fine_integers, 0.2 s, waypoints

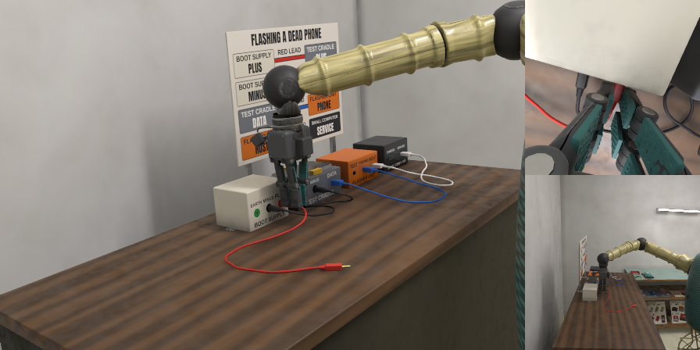R 765 -149 53, -2 -1 -100, 11 -99 0, 10. Base. Camera -106 685 400, 74 -63 -24, -67 -74 -8
76506,-14855,5328,31319,1697,-250,985,0,0,0

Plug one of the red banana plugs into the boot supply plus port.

77338,-14786,5302,31336,1565,-176,4,24,1,1
